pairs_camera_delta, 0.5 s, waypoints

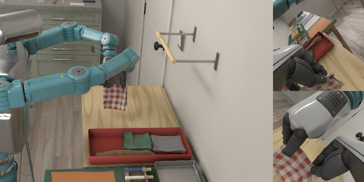R -69 -29 1890, -7 88 47, -11 -47 88, 0, tips 14 36 124, 18 50 125, 5 48 124. L -149 -30 1878, -7 88 47, -11 -47 87, 0, tips 12 -36 125, 24 -46 124, 4 -50 126. Base. Camera 1019, 8 -88 -46

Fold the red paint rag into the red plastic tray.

R: position x=-3 y=+6 z=-12 thumb thumb_x=+3 thumb_y=+20 thumb_z=-7 index index_x=+1 index_y=-13 index_z=-6 middle middle_x=-1 middle_y=-4 middle_z=-2 | L: position x=-3 y=+6 z=-12 rotation rx=+0.0 ry=+0.5 rz=+0.3 thumb thumb_x=+5 thumb_y=-25 thumb_z=-10 index index_x=-4 index_y=+10 index_z=-5 middle middle_x=+1 middle_y=+9 middle_z=-4 | base forward=+0 left=+0 turn_left=+0.0
